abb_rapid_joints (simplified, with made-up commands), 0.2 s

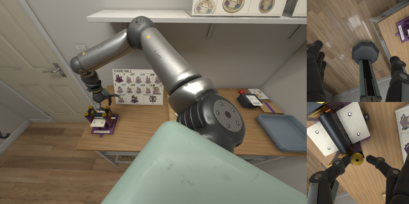R joints 112 28 -129 87 -64 19 -137, 602 -228 179, 1 -3 -100, 25 -97 3, 32, tips 0 -26 145, 23 100 132, 0 24 147, -23 102 129. L joints 133 21 -130 83 -74 41 -126, 594 192 373, 0 0 -100, 0 -100 0, 126, tips 0 76 145, 23 -74 147, 0 -74 147, -23 -74 147. Torso joints 818. Base. Head -54 48. Camera 103 -64 702, 39 -54 -75, -81 -59 0
T_ROB_R: MoveAbsJ [112.1,27.8,-128.5,86.7,-64.0,19.2,-137.4], v10, fine, tool0;
T_ROB_R: g_MoveTo 32.1;
T_ROB_R: Set_thumb [0.0,-25.5,145.0];
T_ROB_R: Set_index [23.0,99.6,131.9];
T_ROB_R: Set_middle [0.0,24.3,146.8];
T_ROB_R: Set_ring [-23.0,102.3,129.0];
T_ROB_L: MoveAbsJ [132.8,20.8,-129.9,83.4,-73.6,41.5,-125.6], v10, fine, tool0;
T_ROB_L: g_MoveTo 126.1;
T_ROB_L: Set_thumb [0.0,75.7,144.9];
T_ROB_L: Set_index [23.0,-74.1,146.5];
T_ROB_L: Set_middle [0.0,-74.1,146.5];
T_ROB_L: Set_ring [-23.0,-74.1,146.5];
Set_torso [817.6];
Set_base [0.0,0.0,0.0];
Set_head [-53.7,48.0];

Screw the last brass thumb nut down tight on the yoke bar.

T_ROB_R: MoveAbsJ [112.1,27.9,-128.5,86.7,-64.1,19.2,-137.2], v10, fine, tool0;
T_ROB_R: g_MoveTo 23.7;
T_ROB_R: Set_thumb [0.0,-21.0,145.0];
T_ROB_R: Set_index [23.0,102.6,128.8];
T_ROB_R: Set_middle [0.0,19.3,146.8];
T_ROB_R: Set_ring [-23.0,101.6,129.6];
Set_base [-0.1,0.0,0.0];
